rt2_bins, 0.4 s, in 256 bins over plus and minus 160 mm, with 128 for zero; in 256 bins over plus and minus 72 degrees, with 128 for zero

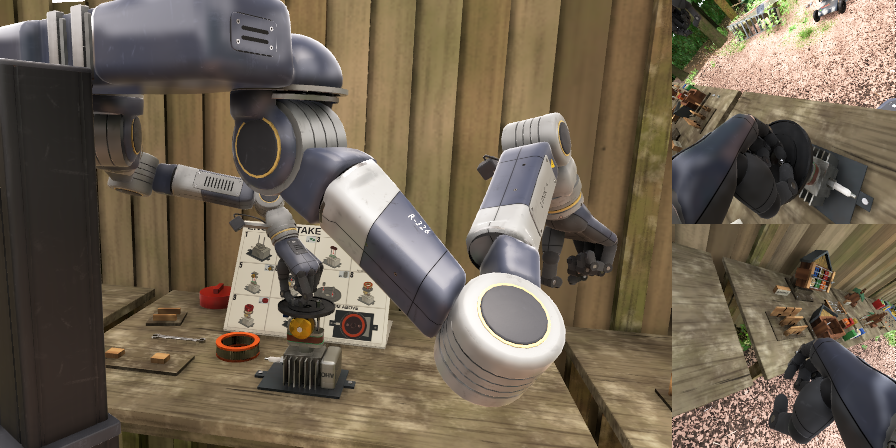R 434 -429 311, 0 0 -100, 94 -34 0, 11, tips 17 29 107, 18 66 108, 6 44 74, -10 40 66, -21 39 59. L 411 83 163, 0 0 -100, 13 99 0, 0, tips 19 -36 106, 18 -56 109, 7 -45 63, -10 -43 56, -22 -42 51. Base. Camera -352 -630 533, 77 62 -18, 63 -77 3

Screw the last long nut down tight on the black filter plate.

0 128 128 128 128 128 128 226 128 128 128 128 128 128 128 128 128 128 128 128 128 128 128 128 127 127 127 128 89 255 128 128 128 128 128 128 128 128 128 128 128 128 128 128 128 128 128 128
